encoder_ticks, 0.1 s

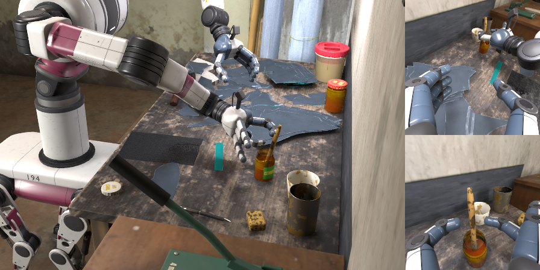R joints 111 18 52 95 13 92 39, 766 -182 127, 90 -40 -19, -40 -91 0, 38, tips 0 -29 129, 23 101 131, 0 27 130, -23 102 129. L joints 151 35 25 122 140 -14 -119, 625 97 186, 51 -64 -57, -78 -62 0, 79, tips 0 49 145, 23 -48 147, 0 -47 147, -23 -48 147. Torso joints 104. Camera 883 -1345 771, -22 85 -48, 97 26 1
3316,2258,2639,3133,2192,3098,2494,38,0,-29,129,23,101,131,0,27,130,-23,102,129,3769,2447,2333,3442,3643,1885,690,79,0,49,145,23,-48,147,0,-47,147,-23,-48,147,104

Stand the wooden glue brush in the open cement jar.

3328,2265,2652,3187,2217,3127,2490,46,0,-32,129,23,103,129,0,30,130,-23,102,130,3769,2448,2333,3442,3643,1885,690,80,0,50,145,23,-48,147,0,-48,147,-23,-48,147,104
